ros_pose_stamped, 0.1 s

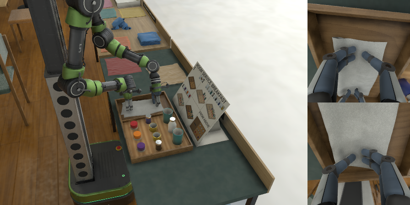R 236 -61 28, 0 0 -100, 3 -100 0, 13, tips 0 -16 145, 12 14 147, -12 14 146. L 412 -62 26, 0 0 -100, 4 -100 0, 13, tips 0 16 146, 12 -15 147, -12 -15 147. Base. Camera 105 -1379 1135, 17 76 -63, 98 -22 -1
right_pose: {position: {x: 0.2358, y: -0.0613, z: 0.0276}, orientation: {x: 1.000, y: 0.014, z: 0.002, w: 0.000}}
right_gripper: {position: 0.0126}
right_thumb: {thumb_x: 0.0000, thumb_y: -0.0155, thumb_z: 0.1454}
right_index: {index_x: 0.0115, index_y: 0.0144, index_z: 0.1466}
right_middle: {middle_x: -0.0115, middle_y: 0.0141, middle_z: 0.1463}
left_pose: {position: {x: 0.4122, y: -0.0617, z: 0.0265}, orientation: {x: -1.000, y: -0.021, z: 0.000, w: 0.001}}
left_gripper: {position: 0.0133}
left_thumb: {thumb_x: 0.0000, thumb_y: 0.0157, thumb_z: 0.1456}
left_index: {index_x: 0.0115, index_y: -0.0145, index_z: 0.1471}
left_middle: {middle_x: -0.0115, middle_y: -0.0149, middle_z: 0.1468}
base: {forward: 0.0000, left: 0.0000, turn_left: 0.000}

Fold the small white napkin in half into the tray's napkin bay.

right_pose: {position: {x: 0.2354, y: -0.0574, z: 0.0272}, orientation: {x: 1.000, y: 0.010, z: 0.002, w: 0.000}}
right_gripper: {position: 0.0130}
right_thumb: {thumb_x: 0.0000, thumb_y: -0.0158, thumb_z: 0.1452}
right_index: {index_x: 0.0115, index_y: 0.0145, index_z: 0.1467}
right_middle: {middle_x: -0.0115, middle_y: 0.0136, middle_z: 0.1458}
left_pose: {position: {x: 0.4125, y: -0.0610, z: 0.0264}, orientation: {x: -1.000, y: -0.019, z: 0.000, w: 0.001}}
left_thumb: {thumb_x: 0.0000, thumb_y: 0.0153, thumb_z: 0.1459}
left_index: {index_x: 0.0115, index_y: -0.0138, index_z: 0.1463}
left_middle: {middle_x: -0.0115, middle_y: -0.0139, middle_z: 0.1464}
